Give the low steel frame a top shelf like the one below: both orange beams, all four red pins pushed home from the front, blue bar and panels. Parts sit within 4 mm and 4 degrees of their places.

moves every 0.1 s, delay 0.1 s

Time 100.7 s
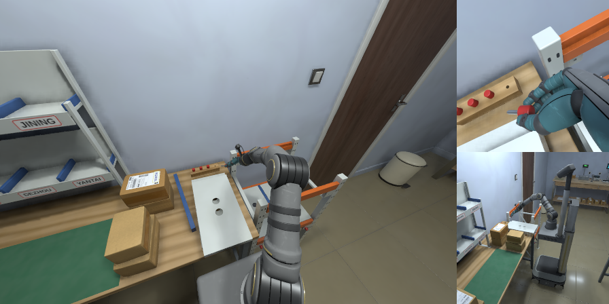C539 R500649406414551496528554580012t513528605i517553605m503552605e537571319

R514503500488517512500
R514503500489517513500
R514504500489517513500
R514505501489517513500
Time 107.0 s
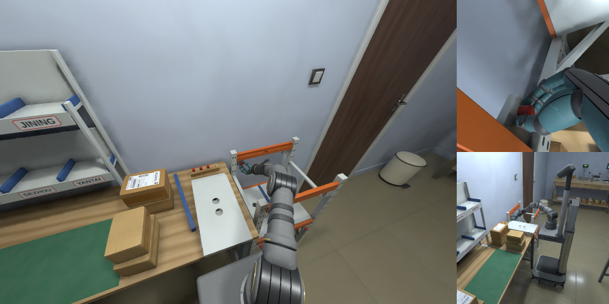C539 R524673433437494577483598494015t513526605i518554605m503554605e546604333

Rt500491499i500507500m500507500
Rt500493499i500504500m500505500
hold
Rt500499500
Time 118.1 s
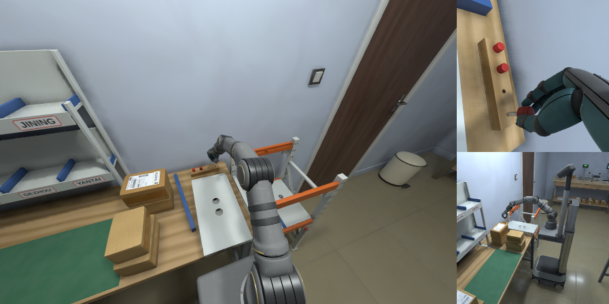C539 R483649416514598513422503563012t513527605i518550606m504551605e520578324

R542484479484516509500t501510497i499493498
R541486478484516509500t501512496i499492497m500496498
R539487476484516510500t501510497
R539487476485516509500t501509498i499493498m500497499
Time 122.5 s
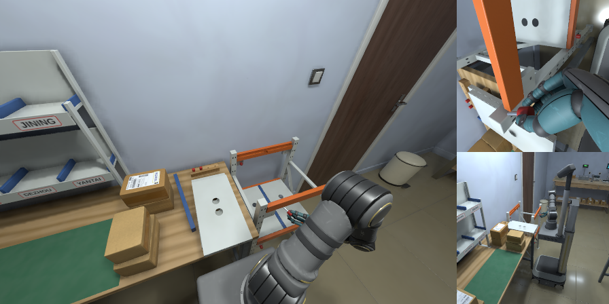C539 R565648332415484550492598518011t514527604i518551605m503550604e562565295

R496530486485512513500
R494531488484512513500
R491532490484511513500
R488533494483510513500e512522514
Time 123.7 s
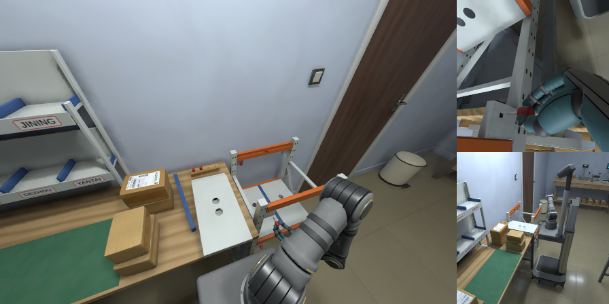C539 R557674334444485581453587483011t514527604i518551605m503550604e571581306

hold
R499499502499500500500t499508498
R498498504
R497498507
R497499509
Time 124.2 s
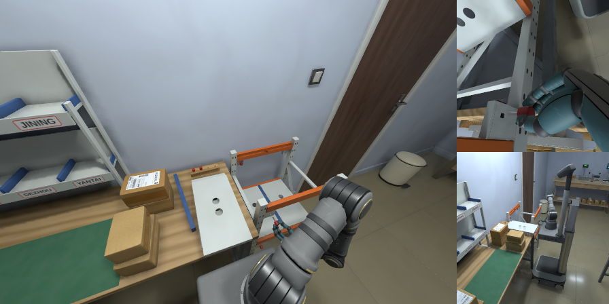C539 R556673334444486581453587483012t513527604i518551605m503551604e571581306

R497500511
R497500511
R497500508
hold
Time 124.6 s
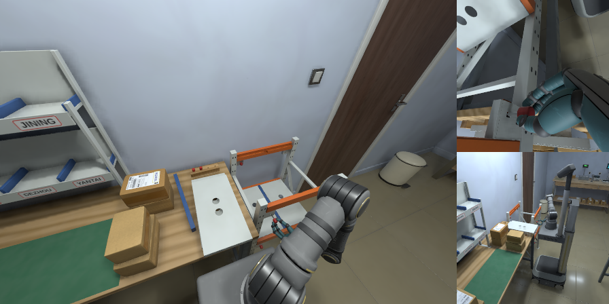C539 R556673337444486581453587483012t513527604i518551605m503551605e570580307

hold
R500499501500501501500
hold
hold
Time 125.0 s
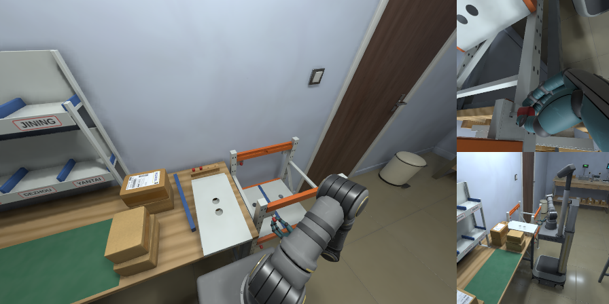C539 R555673338444486582453587483012t513527604i518551605m503551604e570580307

R498500504500500500500
R497500508
R496500511
R497500511
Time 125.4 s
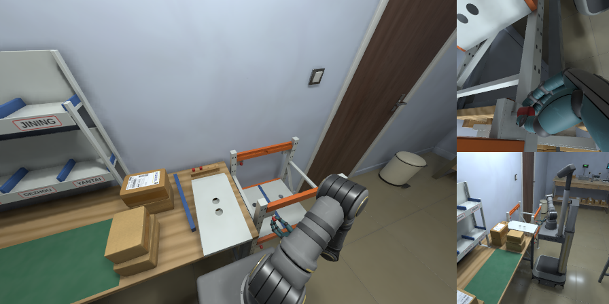C539 R555673339444485582452586483012t513527604i518551605m503551604e569581307

R497500509
R497500508
hold
hold
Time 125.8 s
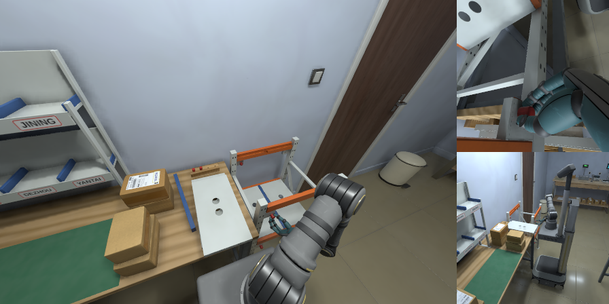C539 R554673342444485582452586483011t513527604i518551605m503551604e569580308

hold
R500500501t500504499i500497499m500498499
R500501500t501500500i501500500m500499500
R501501499t500499500i500501500m500501500
Rt500498500i500502500m500502500
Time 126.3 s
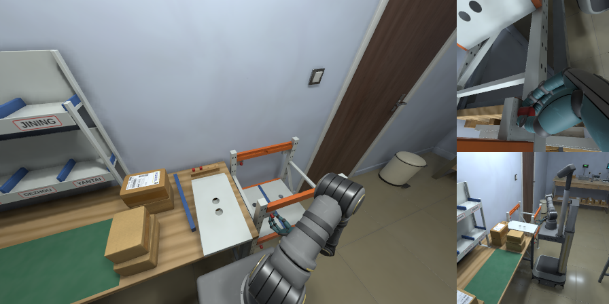C539 R554673343444485582452586483012t512526604i518551605m503551605e569581309

Rt500498500i499503500m500503500
Rt500497500i500503500m500503500
Rt500494500i500508500m500507500
hold
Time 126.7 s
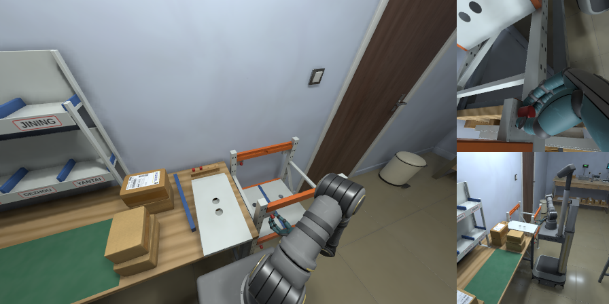C539 R554674342444485582452586483018t512523604i518554605m503554605e569581308

hold
Rm501502501
hold
R500500500
R502499494
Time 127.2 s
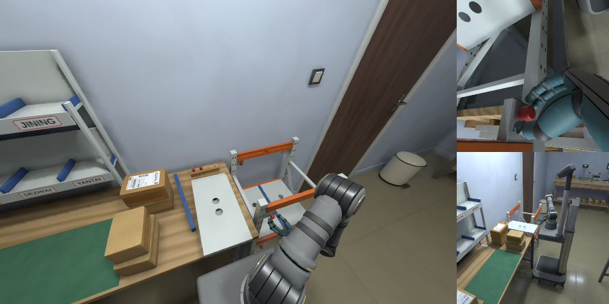C539 R554674342444485582452586483029t512518604i518561605m504560605e569581308

R504499487
R506499482
R505499482
R504499488
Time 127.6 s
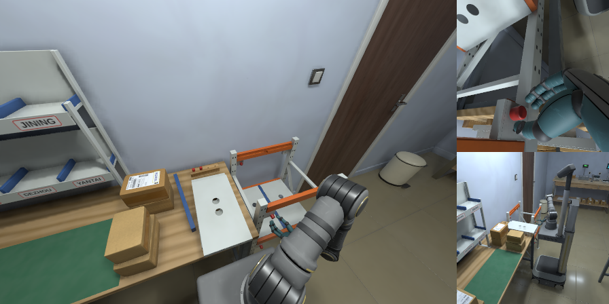C539 R555673338444486582453586483029t512518604i518561605m504560606e570581307

hold
hold
hold
R503491490502497497500
R507482481505494494500
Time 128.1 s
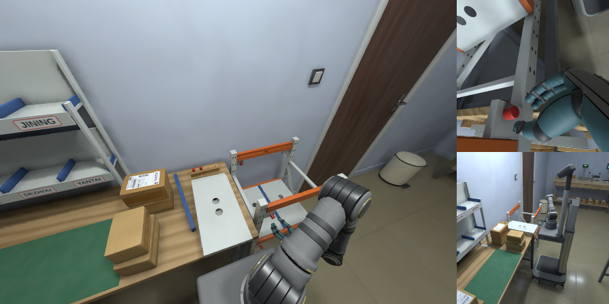C539 R556673336444485582452586483029t512518604i518561605m504560606e571581306

R510471478510490490500
R509467483513488489500
R507465492515487488500
R505466499515486488500
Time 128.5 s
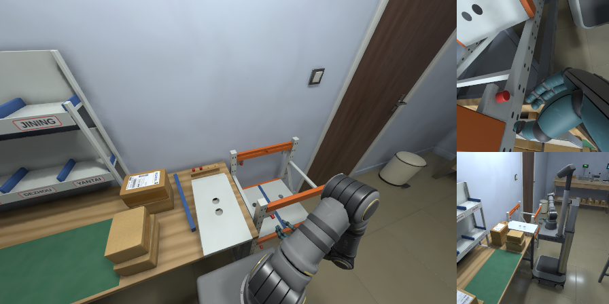C539 R558665329436484575462592487029t512518604i518561605m504560606e568575302

R504467504516486488500
R503468507515486489500
R501470510515486489500
R499471512515486490500
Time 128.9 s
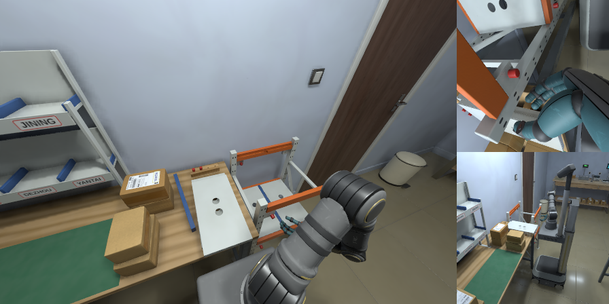C539 R560654329422482560477597499029t512518604i518561605m504560606e563567298

R497473514515485489500
R496474514515485489500
R494475515515485489500
R493476515514485490500
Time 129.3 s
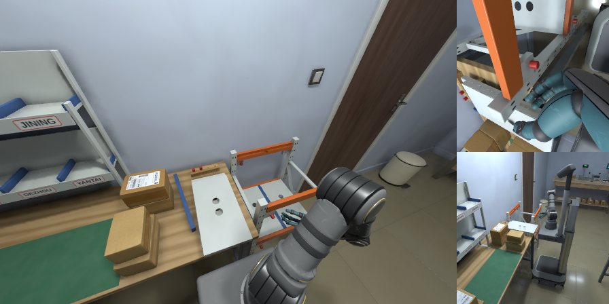C539 R559645332411484543489599513029t512518604i518561605m504560606e557562296

R492477516514485490500
R492478516514484490500
R491479517514484489500
R489481517513484490500
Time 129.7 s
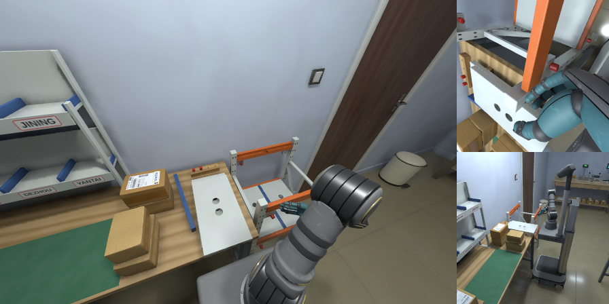C539 R556637337403491524498596529029t512518604i518561605m504560606e553559294

R488482518513484490500
R487483518513484490500
R487483519513483489500
R485484519513483489500
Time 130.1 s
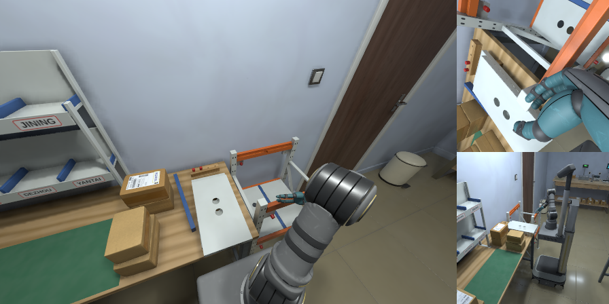C539 R552631342400501504502590543029t512518604i518561605m504560606e549557293

R484486519513483490500
R483487520513484490500
R483488520513484490500
R482488520513483490500
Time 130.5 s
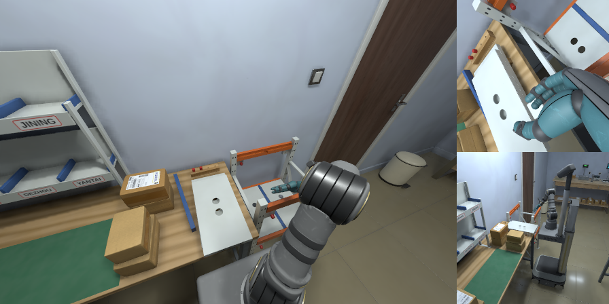C539 R547626348402514485503582557029t512518604i518561605m504560606e545556293

R481490521512483490500
R480491521512483490500
R479492522512483490500
R478493522513483490500
